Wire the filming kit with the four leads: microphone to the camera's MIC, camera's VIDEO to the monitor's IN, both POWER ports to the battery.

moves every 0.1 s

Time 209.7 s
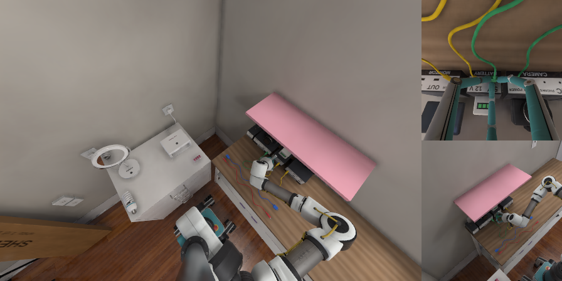C562 R608741339560569541475467591011t500493698i509514698m490506700e611654240

hold
hold
R503500501506503499500
R505502500511504499500e503512494
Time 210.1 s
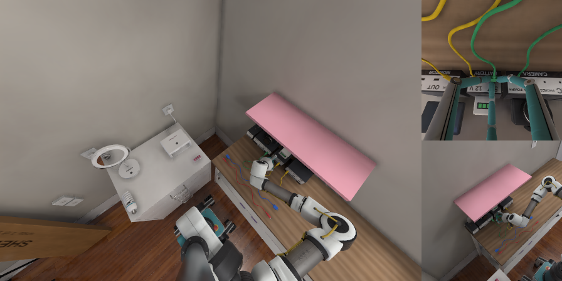C562 R609741339560568542475466591012t500492698i510514698m490506700e612654239

R506502500511504499500
hold
hold
R503499502
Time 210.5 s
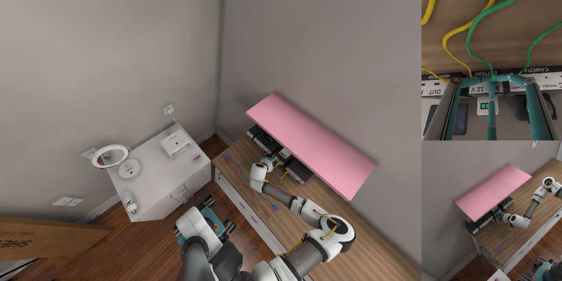C562 R610741339562564546478458588012t500491699i512511698m490506700e613657238

hold
hold
R504499502504502498500
R504499503507504497500
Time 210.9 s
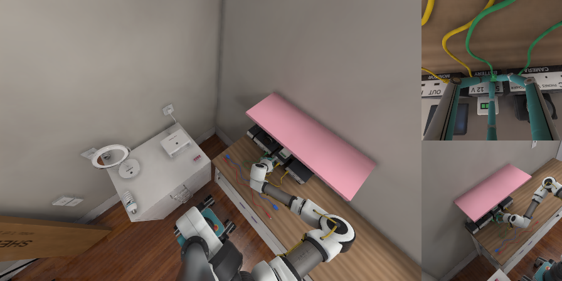C562 R610741339562564546478457588012t500491699i513511698m490506700e613657238

hold
hold
R504498503
R504498503502501499500
